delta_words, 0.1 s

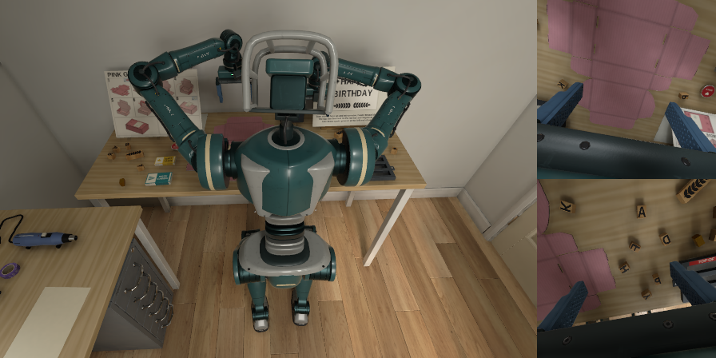R 179 611 952, 0 100 0, 100 0 3, 110. L -126 533 937, 0 100 0, -100 0 -3, 110. Base. Camera 801, -1 72 69, 100 1 0

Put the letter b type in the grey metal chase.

R right 0 L right 0 B505506500
